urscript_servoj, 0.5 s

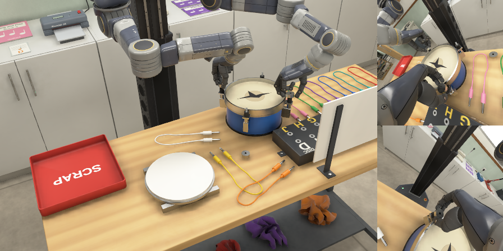R joints 1 87 -89 71 123 -97 -100, 350 57 137, 0 0 -100, -99 13 0, 18, tips 16 31 124, 24 63 125, 6 66 125, -10 42 56, -22 42 51. L joints 25 88 -88 37 117 -112 -124, 538 213 135, 0 -1 -100, 79 61 0, 30, tips 15 -24 125, 24 -70 125, 6 -69 125, -10 -40 66, -22 -39 60. Torso joints 597. Base. Camera 1361 -613 866, -71 37 -60, 50 86 -6
servoj([0.0113, 1.5233, -1.5466, 1.2447, 2.1489, -1.6985, -1.7383]) # right
rq_move(206) # right
set_thumb([0.016, 0.031, 0.124]) # right
set_index([0.024, 0.063, 0.125]) # right
set_middle([0.006, 0.066, 0.125]) # right
set_ring([-0.010, 0.042, 0.056]) # right
set_little([-0.022, 0.042, 0.051]) # right
servoj([0.4369, 1.5314, -1.5289, 0.6485, 2.0414, -1.9558, -2.1698]) # left
rq_move(175) # left
set_thumb([0.015, -0.024, 0.125]) # left
set_index([0.024, -0.070, 0.125]) # left
set_middle([0.006, -0.069, 0.125]) # left
set_ring([-0.010, -0.040, 0.066]) # left
set_little([-0.022, -0.039, 0.060]) # left
set_torso([0.597])
set_base([0.000, 0.000, 0.0000])

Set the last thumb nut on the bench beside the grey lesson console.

servoj([-0.0250, 1.5479, -1.5614, 1.2148, 2.1630, -1.7430, -1.8128]) # right
rq_move(246) # right
set_thumb([0.014, 0.045, 0.119]) # right
set_index([0.022, 0.056, 0.123]) # right
set_middle([0.006, 0.058, 0.123]) # right
set_little([-0.021, 0.041, 0.052]) # right
servoj([0.4019, 1.5400, -1.5448, 0.6157, 2.0159, -1.9959, -2.2459]) # left
rq_move(190) # left
set_thumb([0.015, -0.030, 0.125]) # left
set_index([0.024, -0.065, 0.125]) # left
set_middle([0.006, -0.065, 0.125]) # left
set_little([-0.021, -0.039, 0.060]) # left
set_base([0.000, 0.000, 0.0003])
